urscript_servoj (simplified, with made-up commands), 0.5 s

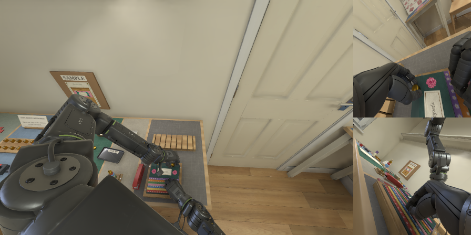R joints 11 9 -75 77 -23 7 35, 271 205 39, 17 63 -76, 20 73 65, 0, tips 7 36 101, 17 36 103, 3 43 106, -11 40 102, -23 40 92. L joints 64 62 -123 111 -7 -29 87, 377 235 50, -1 0 -100, -88 48 0, 13, tips 18 -25 104, 20 -51 104, 4 -49 104, -8 -34 51, -18 -34 46. Torso joints 869. Base. Head 33 46. Camera 120 46 740, 58 38 -72, 54 -84 0
right: servoj([0.1890, 0.1575, -1.3056, 1.3489, -0.4058, 0.1216, 0.6192])
right: rq_move(255)
right: set_thumb([0.007, 0.036, 0.101])
right: set_index([0.017, 0.036, 0.103])
right: set_middle([0.003, 0.043, 0.106])
right: set_ring([-0.011, 0.040, 0.102])
right: set_little([-0.023, 0.040, 0.092])
left: servoj([1.1126, 1.0887, -2.1451, 1.9411, -0.1291, -0.4984, 1.5159])
left: rq_move(214)
left: set_thumb([0.018, -0.025, 0.104])
left: set_index([0.020, -0.051, 0.104])
left: set_middle([0.004, -0.049, 0.104])
left: set_ring([-0.008, -0.034, 0.051])
left: set_little([-0.018, -0.034, 0.046])
set_torso([0.869])
set_base([0.000, 0.000, 0.0000])
set_head([0.5721, 0.8024])

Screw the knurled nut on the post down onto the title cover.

right: servoj([0.1922, 0.1557, -1.3083, 1.3459, -0.4039, 0.1183, 0.6226])
right: set_thumb([0.008, 0.035, 0.101])
right: set_index([0.017, 0.035, 0.103])
right: set_middle([0.003, 0.039, 0.104])
right: set_little([-0.023, 0.039, 0.092])
left: servoj([0.8989, 0.9550, -1.9215, 2.0281, 0.0385, -1.2572, 2.0545])
left: rq_move(255)
left: set_thumb([0.016, -0.049, 0.094])
left: set_index([0.018, -0.042, 0.101])
left: set_middle([0.004, -0.042, 0.100])
left: set_ring([-0.008, -0.034, 0.054])
left: set_little([-0.018, -0.033, 0.048])
set_torso([0.867])
set_base([0.000, 0.000, 0.0001])
